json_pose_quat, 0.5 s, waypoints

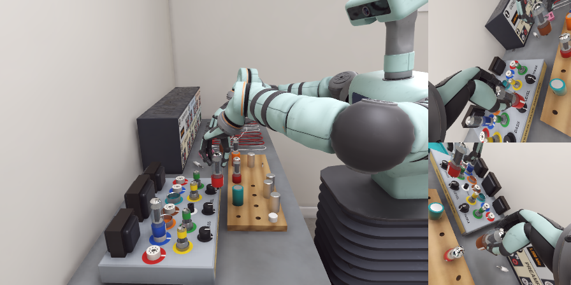R 514 -132 198, 0 0 -100, 91 41 0, 31, tips 13 16 104, 18 60 105, 3 59 105. L 529 98 201, 0 -1 -100, -85 53 -1, 23, tips 13 -19 105, 18 -55 106, 3 -55 105. Base. Camera 496 746 494, 5 -94 -35, -100 -5 -3
{"right": {"position": [0.514, -0.132, 0.198], "rotation": [0.000, -0.544, -0.839, 0.002], "gripper": 0.031, "thumb": [0.013, 0.016, 0.104], "index": [0.018, 0.060, 0.105], "middle": [0.003, 0.059, 0.105]}, "left": {"position": [0.529, 0.098, 0.201], "rotation": [0.003, 0.485, -0.875, 0.006], "gripper": 0.023, "thumb": [0.013, -0.019, 0.105], "index": [0.018, -0.055, 0.106], "middle": [0.003, -0.055, 0.105]}, "base": [0.000, 0.000, 0.000]}

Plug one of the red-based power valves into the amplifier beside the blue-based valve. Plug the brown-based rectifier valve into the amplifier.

{"right": {"position": [0.541, -0.097, 0.208], "rotation": [-0.002, -0.684, -0.729, -0.001], "gripper": 0.016, "thumb": [0.014, 0.025, 0.103], "index": [0.018, 0.055, 0.104], "middle": [0.003, 0.056, 0.104]}, "left": {"position": [0.549, 0.149, 0.212], "rotation": [0.000, 0.386, -0.923, 0.003], "gripper": 0.009, "thumb": [0.014, -0.029, 0.103], "index": [0.018, -0.049, 0.104], "middle": [0.003, -0.052, 0.104]}}
